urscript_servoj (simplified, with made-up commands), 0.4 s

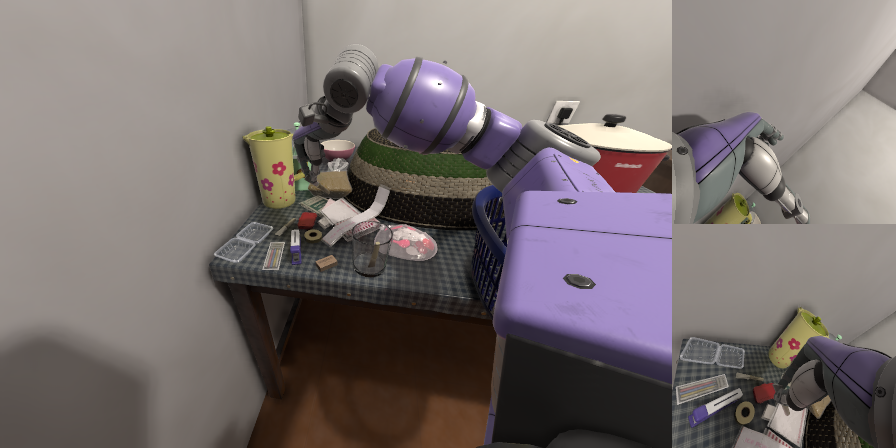R joints 109 88 -56 110 70 -78 37, 499 -450 188, 5 -6 -100, 96 -27 7, 0, tips 15 38 124, 16 56 125, 7 44 68, -10 41 59. L joints 105 16 -29 120 46 -50 110, 455 -82 526, -9 -98 16, -95 4 -31, 96, tips 15 12 123, 21 -106 124, 4 -106 125, -13 -107 122. Torso joints 323. Camera 165 -72 407, 47 -67 -57, -82 -58 0
right: servoj([1.8961, 1.5293, -0.9691, 1.9161, 1.2145, -1.3547, 0.6378])
right: rq_move(255)
right: set_thumb([0.015, 0.038, 0.124])
right: set_index([0.016, 0.056, 0.125])
right: set_middle([0.007, 0.044, 0.068])
right: set_ring([-0.010, 0.041, 0.059])
left: servoj([1.8343, 0.2788, -0.5023, 2.0921, 0.8032, -0.8703, 1.9255])
left: rq_move(0)
left: set_thumb([0.015, 0.012, 0.123])
left: set_index([0.021, -0.106, 0.124])
left: set_middle([0.004, -0.106, 0.125])
left: set_ring([-0.013, -0.107, 0.122])
set_torso([0.323])

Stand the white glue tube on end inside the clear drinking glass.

right: servoj([1.9807, 1.7886, -1.0589, 2.0211, 1.5000, -1.2035, 0.7442])
right: set_thumb([0.016, 0.044, 0.122])
right: set_index([0.017, 0.050, 0.123])
right: set_middle([0.007, 0.044, 0.067])
right: set_ring([-0.010, 0.041, 0.060])
left: servoj([1.8340, 0.2788, -0.5025, 2.0925, 0.8022, -0.8712, 1.9260])
